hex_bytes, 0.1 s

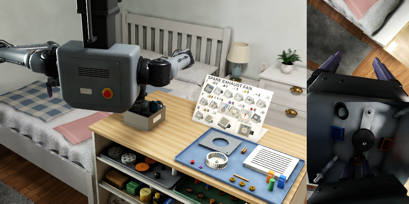R -70 962 1735, 0 100 1, 98 0 -19, 22. L -541 823 1752, 0 100 1, 98 0 -21, 94. Base. Camera 1004, 1 44 90, 100 -2 0

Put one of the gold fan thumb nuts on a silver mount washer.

8047FE8127F97E6800FFF800800800800800800000800800800
